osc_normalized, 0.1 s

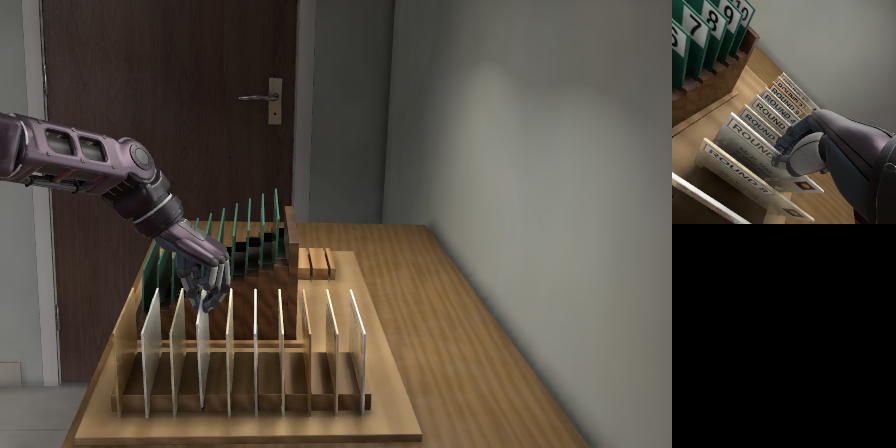R 504 -229 137, 0 0 -100, 100 0 0, 0, tips 13 33 104, 20 44 105, 5 44 105, -8 34 52, -17 33 47. Base. Camera 574 -1237 521, 10 96 -26, 100 -9 4

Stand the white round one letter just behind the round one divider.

[-0.006, 0.026, 0.126, 0.000, -0.006, -0.001, 0.99, 0.000, 0.000, 0.000, 0.000, 0.000, 0.000, 0.000, 0.000, 0.000, 0.000, 0.000, 0.000, -0.005, 0.000, -0.009, 0.000, 0.000, 0.000]
